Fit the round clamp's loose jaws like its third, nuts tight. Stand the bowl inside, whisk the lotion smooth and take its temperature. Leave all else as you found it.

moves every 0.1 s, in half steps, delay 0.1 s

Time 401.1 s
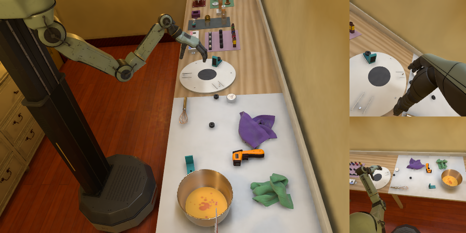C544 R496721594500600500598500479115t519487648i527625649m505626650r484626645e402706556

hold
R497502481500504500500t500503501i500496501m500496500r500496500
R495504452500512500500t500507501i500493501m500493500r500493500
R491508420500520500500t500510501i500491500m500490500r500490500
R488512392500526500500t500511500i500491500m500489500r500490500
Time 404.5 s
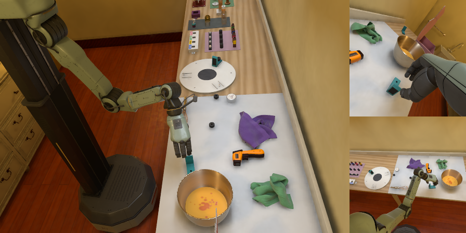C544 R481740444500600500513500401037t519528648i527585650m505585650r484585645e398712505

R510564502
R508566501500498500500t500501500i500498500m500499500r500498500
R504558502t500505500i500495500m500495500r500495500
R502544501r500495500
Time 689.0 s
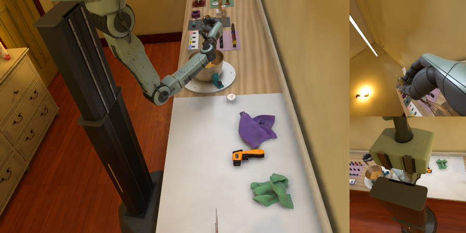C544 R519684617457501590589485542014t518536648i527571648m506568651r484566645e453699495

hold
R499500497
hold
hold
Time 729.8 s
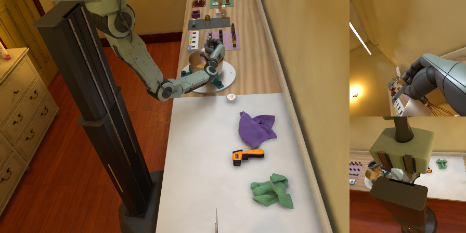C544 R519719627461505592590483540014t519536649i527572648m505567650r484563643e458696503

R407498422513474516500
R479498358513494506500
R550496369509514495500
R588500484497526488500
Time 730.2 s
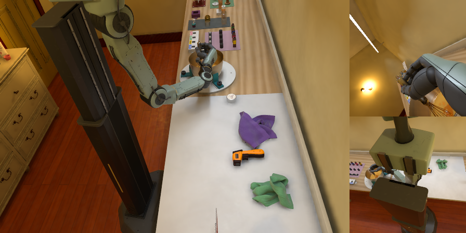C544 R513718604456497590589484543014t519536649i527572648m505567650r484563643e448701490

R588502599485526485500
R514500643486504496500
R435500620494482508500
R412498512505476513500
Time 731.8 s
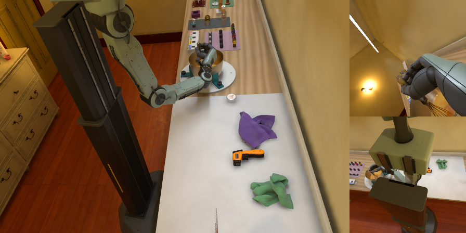C544 R511718605455497589588485545014t519536649i527572648m505567650r484563643e448701490

R587498566489526486500
R520502644485506494500
R479500633489496500500
R482496562
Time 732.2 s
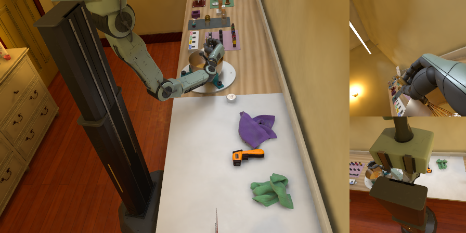C544 R520719627462506592591483538014t519536649i527572648m505567650r484563643e458696503

hold
hold
R503500499
hold
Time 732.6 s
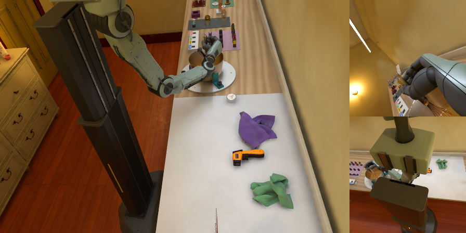C544 R519718628462507592591483538014t519536649i527572648m505567650r484563643e458696504

Rt500528490r500499499
hold
hold
hold
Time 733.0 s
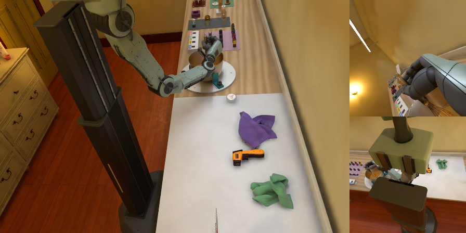C544 R519718628462507592591483538014t520536649i527572648m505567650r484563643e458696504

hold
hold
hold
R492500494501496503500
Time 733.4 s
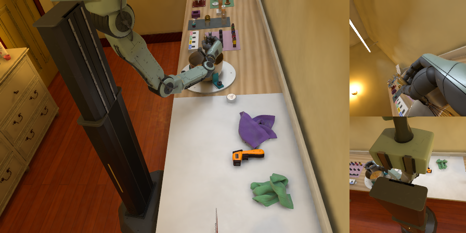C544 R519718628462507592591483539014t520536649i527572648m505567650r484563643e458696504

R446500468507482509500
R411500433513472516500
R457500388513486510500
R528498360512508498500
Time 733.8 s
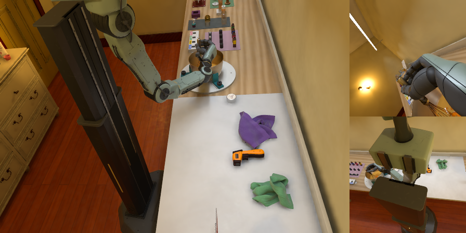C544 R508718614451498587587487548014t520536649i527572648m505567650r484563643e451700494

R578498440501524487500
R598498565487530484500
R540498638486510492500
R453502643491486505500
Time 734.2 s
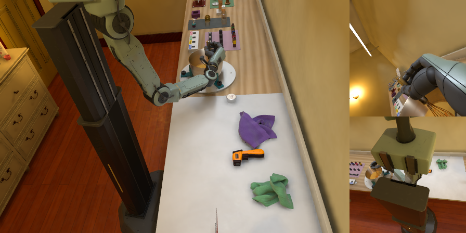C544 R522718619464505593591482536014t520536649i527572648m505567650r484563643e457698500

R415502544501476513500
R418496423513476515500
R460498362516488509500
R543494377509512495500
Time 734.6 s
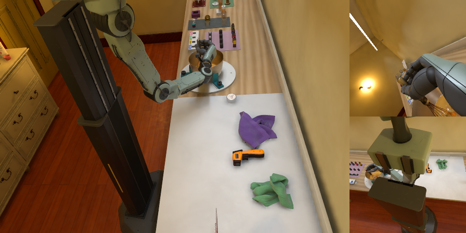C544 R508718608452496588587486547014t520536649i527572648m505567650r484563643e450700493

R594498445499528487500
R584502558489524486500
R549502639484514491500
R477496623490494502500
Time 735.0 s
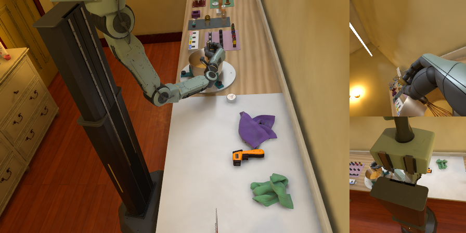C544 R523718619465505593592481536014t520536649i527572648m505567650r484563643e457698500

R404498561501474513500
R409498458509474515500
R457498368515488511500
R518500364511504500500
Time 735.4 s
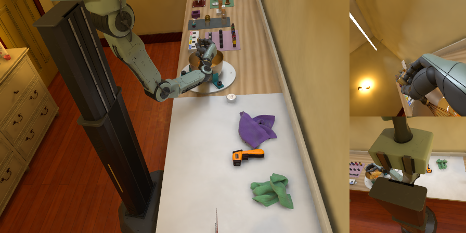C544 R508718613452497587587487548014t520536649i527572648m505567650r484563643e450700494

R584498443501524487500
R598498541490528483500
R544500628486512492500
R476500645488494502500t499527490i500491496r500500501
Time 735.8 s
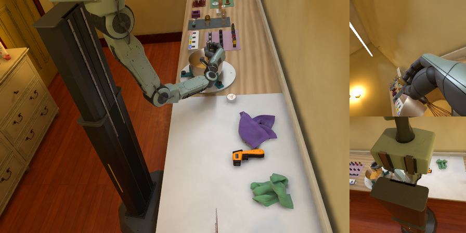C544 R522718618464505593591482537014t520536649i527572648m505567650r484563643e456698499

R414498552501476513500
R402498440512472518500
R465498365514492508500
R540496358511512496500
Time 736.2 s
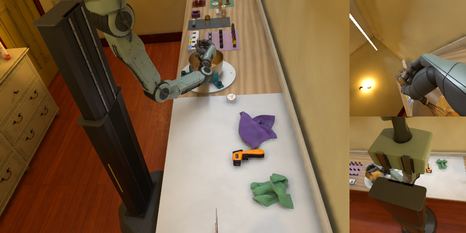C544 R508718612452497588587487547014t520536649i528572648m505567650r484563644e450700493

R586500463497524486500
R596500585487528484500
R526498645487506494500
R441502629492482508500
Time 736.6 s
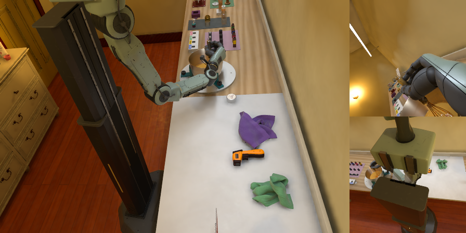C544 R520719625461505592590483539014t519536648i528572648m505567650r484564644e457697500

R411498520503476512500
R418496403513478515500
R479498362512494507500
R562496383508518492500
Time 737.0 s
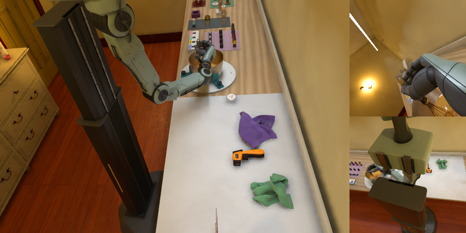C544 R508718610452497588587487547014t520536648i528572648m505567650r484563644e449700492

R594500474497526486500
R574502587488520488500
R534498643484510491500
R455498609494488504500
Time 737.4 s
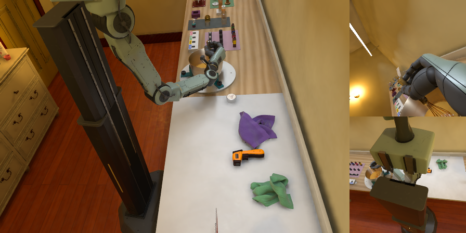C544 R522718624463506593591482538014t519536648i528572648m505567650r484564644e457697500

R398498538504472517500
R421498437509478515500
R468498359514490508500
R529500378510508498500
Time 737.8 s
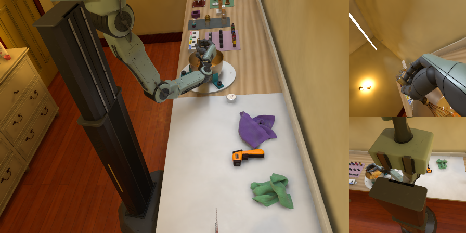C544 R507718611451497587587487548014t519536648i528572648m505567650r484564644e450700493

R597498457498528484500
R593498556489526484500
R535502635485510494500
R471500636490494502500t499527491i499492498r500499499
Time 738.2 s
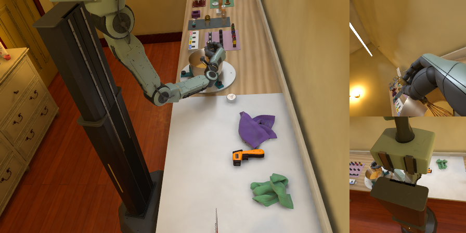C544 R522719619464505593591482537014t519536648i528572648m505567650r484564644e457698499

R411498540503476512500
R403498436513472516500
R468498368514492508500r500498499
R538496362510510498500
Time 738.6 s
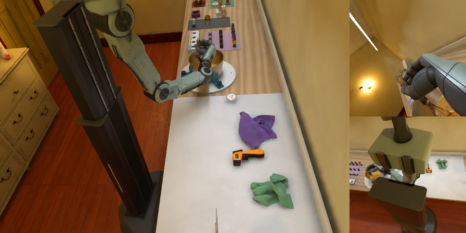C544 R508718612452497588587487547014t519536649i527572648m505567650r484563643e450700493

R584500462497524488500
R596500579486528483500
R529498644485508494500
R446500634492484508500
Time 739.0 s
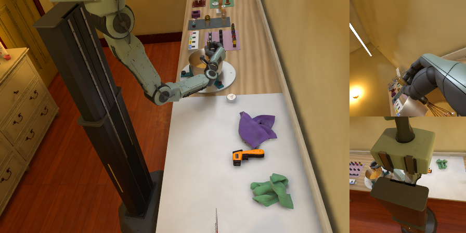C544 R522718620463505593591482537014t519536649i527572648m505567650r484563643e457697500

R413498523505476513500
R415496409513476515500
R474500364512492507500
R560496378508518492500
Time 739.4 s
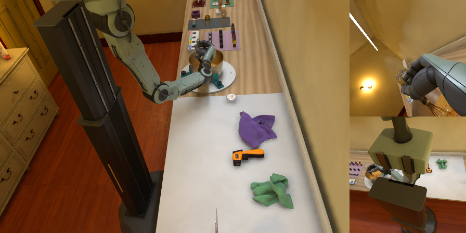C544 R507718611451497587587487548014t519536649i527572648m505567650r484563643e450700493

R593500466497526486500
R575502583488522488500
R536498642486512492500
R458498612494488504500
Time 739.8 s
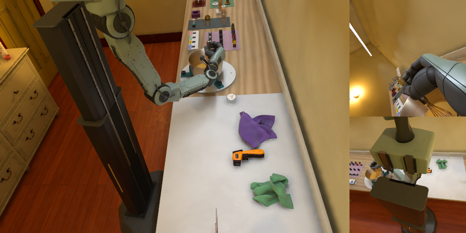C544 R523718620465505593592482536014t519536649i527572648m505567650r484563643e457697500

R401498542503472514500
R420498439509478515500
R465498360516488509500
R526500376510506498500
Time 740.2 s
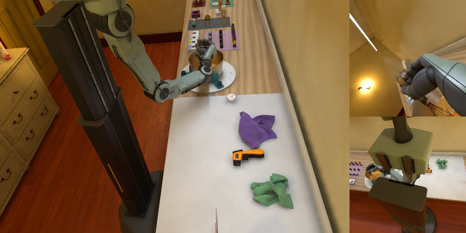C544 R508718608452496587587486547014t520536649i527572648m505567650r484563643e450700493

R594498454497528486500
R594498550489528484500
R538502632485512494500
R475500637490494502500
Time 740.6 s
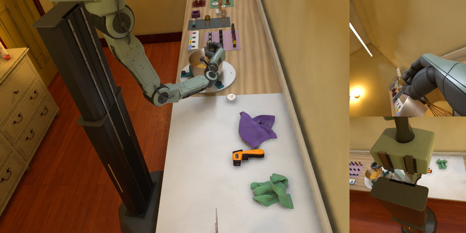C544 R521718623463505593591483537014t519536649i527572648m505567650r484563643e456698499

R413498545503474512500
R404498441511472516500
R465498369512490507500
R534496358510510498500
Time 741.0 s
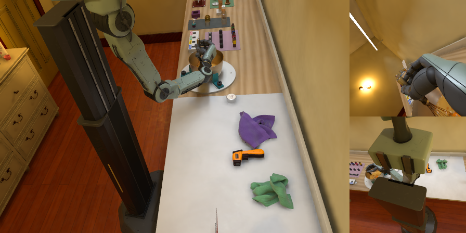C544 R509718608453497588588486546014t519536649i527572648m505567650r484563643e450700494

R582500457498524488500
R596500575487528484500
R532498643487508494500
R449502637491486507500
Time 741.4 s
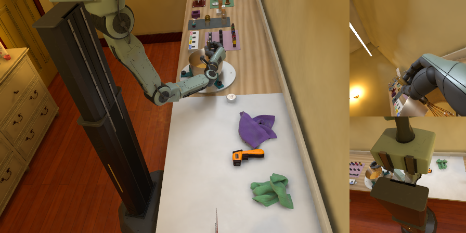C544 R522718620463505593591482537014t519536649i527572648m505567650r484563643e457697500

R414500528503476512500
R414496412513476515500
R472498364514492508500
R557496374507516494500
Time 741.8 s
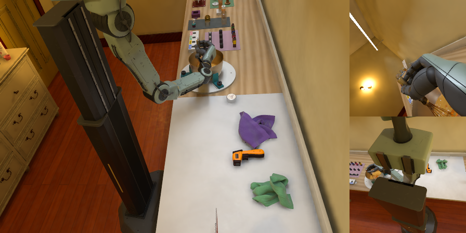C544 R507718611451497587587487548014t519536649i527572648m505567650r484563643e450700493

R590500463497526486500
R573502582489520486500
R544500630486514492500
R518498580491508496500
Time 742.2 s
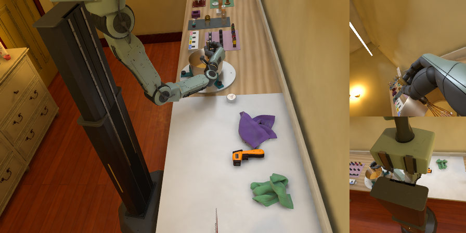C544 R523718620465505593592481535014t519536649i527572648m505567650r484563643e457698500

R503498519
hold
hold
hold
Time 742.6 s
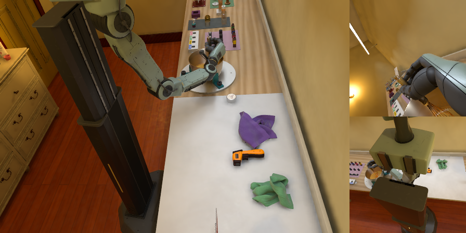C544 R523718621466507594592481534014t519536649i527572648m505567650r484563643e458697501

hold
R500502504
R502500501
R503500499
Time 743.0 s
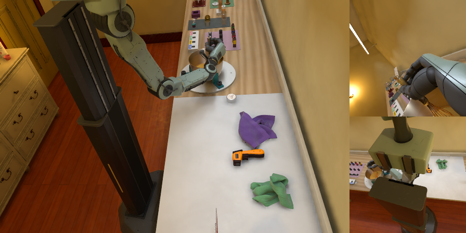C544 R524719622466507594592481534014t519536649i527572648m505567650r484563643e458697502

hold
hold
hold
hold
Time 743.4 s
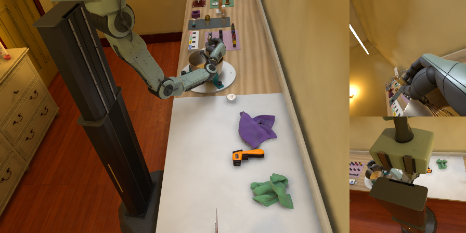C544 R524719623466507594592481534014t519536649i527572648m505567650r484563643e458697502

R446498524502484510500
R400498535505470518500
R418502464510474513500
R459504375514486508500
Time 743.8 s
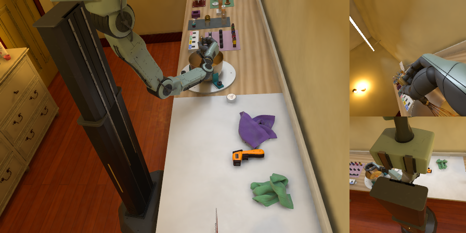C544 R508719619451499587587487548014t519536649i527572648m505567650r484563643e455698500

R516502369511504500500
R585496435501526487500
R596496529491528485500
R548502619484512491500
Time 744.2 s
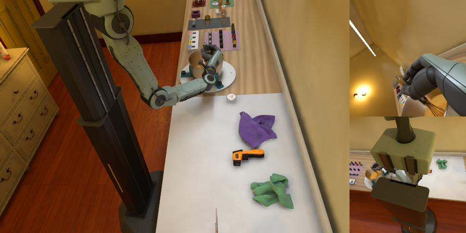C544 R521718609463501593591482536014t519536649i527572648m505567650r484563643e453699494

R490502648487498499500
R425500568500480511500
R394500463510470517500
R446498378513486510500
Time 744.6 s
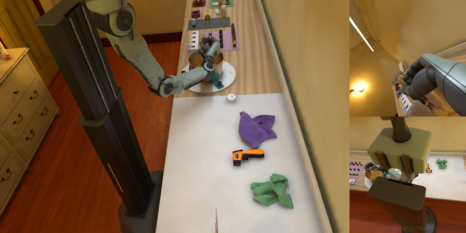C544 R509719623452500588587487548014t519536649i527572648m505567650r484563643e455698500

R519496347513506501500
R574502430502520490500
R604502552488530482500
R550500631484514491500t498527491i500491497
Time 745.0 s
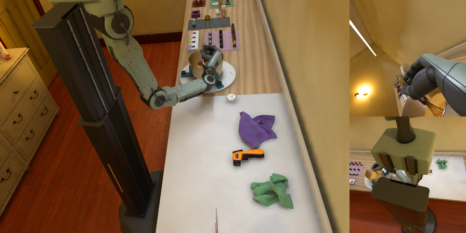C544 R522718610464502593591481536014t519536649i527572648m505567650r484563643e454699495

R464502648488490503500
R417500555500478511500
R411498435511476516500
R453500368515486511500
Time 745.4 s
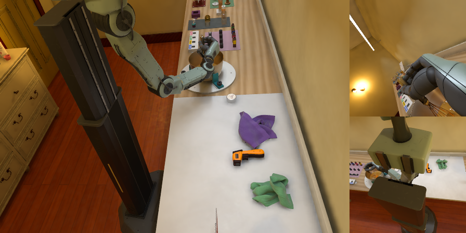C544 R509719622452500588587487547014t519536649i527572648m505567650r484563643e454698499

R536498367510510498500
R588500434500524489500
R582502551490524487500
R554502632483516488500
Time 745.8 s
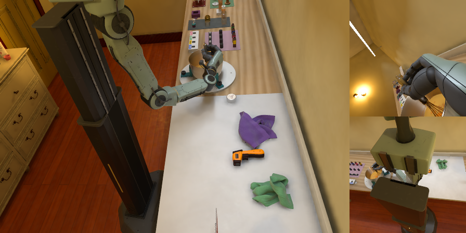C544 R521718610463501593591482537014t519536649i527572648m505567650r484563643e453699495

R479500624489494500500
R408498571501474513500
R410500467509476515500
R450500374513486510500
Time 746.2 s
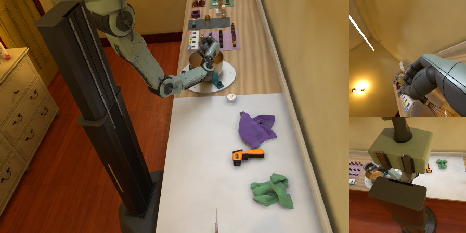C544 R510719624453501588587487547014t519536649i527572648m505567650r484563643e455698501

R505502363512502503500
R578498427502522490500
R599498517492528483500
R555502609485516489500
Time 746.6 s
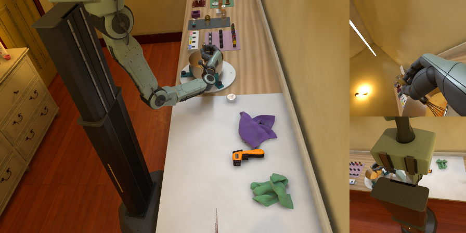C544 R523718611464503593591481536014t519536649i527572648m505567650r484563643e453700494

R499502648486502498500
R433498580498482510500
R394500478510470517500
R437502390512482512500
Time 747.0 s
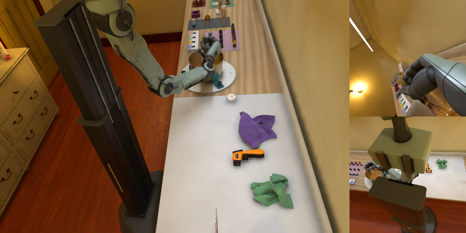C544 R508719621451499587587487548014t519536649i527572648m505567650r484563643e455698501

R508498346513502501500
R566500413504518491500
R604500532489530484500
R561500620485518489500
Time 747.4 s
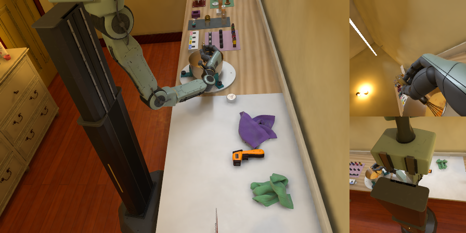C544 R521718609463502593591482537014t519536649i527572648m505567650r484563643e453699494

R475502653488494502500
R420502572500478511500
R408498447511474516500
R448500370512486512500
